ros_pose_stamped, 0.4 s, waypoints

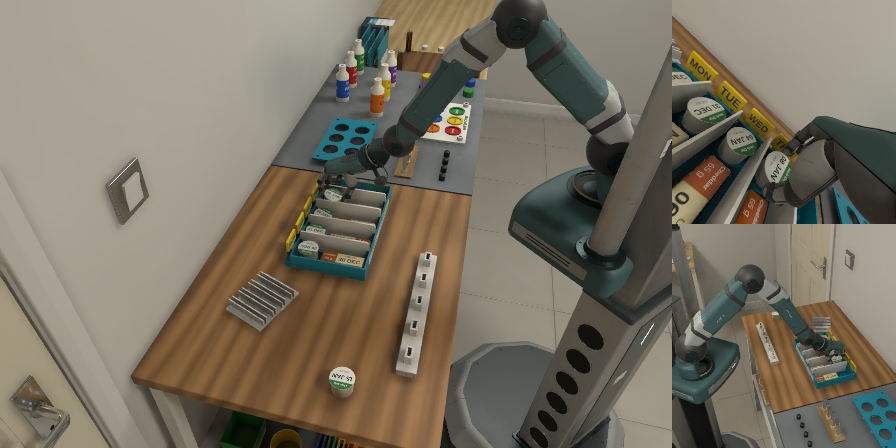R 516 401 58, 18 13 -98, 74 64 22, 27, tips 15 18 124, 15 74 125, 7 45 62. Base. Camera -370 969 866, 63 -41 -65, -55 -83 -1
pose: {position: {x: 0.5157, y: 0.4011, z: 0.0582}, orientation: {x: 0.415, y: 0.903, z: 0.098, w: 0.052}}
gripper: {position: 0.0265}
thumb: {thumb_x: 0.0150, thumb_y: 0.0181, thumb_z: 0.1244}
index: {index_x: 0.0151, index_y: 0.0744, index_z: 0.1252}
middle: {middle_x: 0.0065, middle_y: 0.0448, middle_z: 0.0625}
base: {forward: 0.0000, left: 0.0000, turn_left: 0.000}

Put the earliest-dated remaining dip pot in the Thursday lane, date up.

pose: {position: {x: 0.5157, y: 0.4013, z: 0.0481}, orientation: {x: 0.415, y: 0.903, z: 0.099, w: 0.052}}
gripper: {position: 0.0116}
thumb: {thumb_x: 0.0150, thumb_y: 0.0241, thumb_z: 0.1234}
index: {index_x: 0.0161, index_y: 0.0684, index_z: 0.1243}
middle: {middle_x: 0.0065, middle_y: 0.0448, middle_z: 0.0624}
